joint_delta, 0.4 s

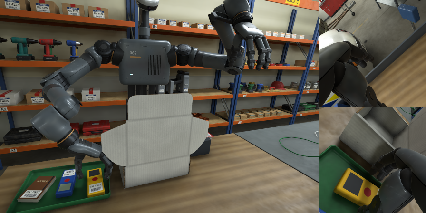R joints 33 51 -35 86 94 -75 -76, 561 -229 47, 7 1 -100, -12 99 0, 64, tips 17 7 123, 27 87 125, 6 87 125, -16 87 121. L joints 49 66 -17 118 65 -98 46, 574 258 418, 0 0 -100, -100 0 0, 96, tips 17 13 122, 29 -106 123, 6 -107 125, -18 -107 121. Torso joints 739. Base. Camera 1088 -128 439, -93 21 -29, 21 98 4

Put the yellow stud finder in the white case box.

R513469483442499484427494t500505500i500498500m500498500r500496500 L500500501501500500501500 B500500500
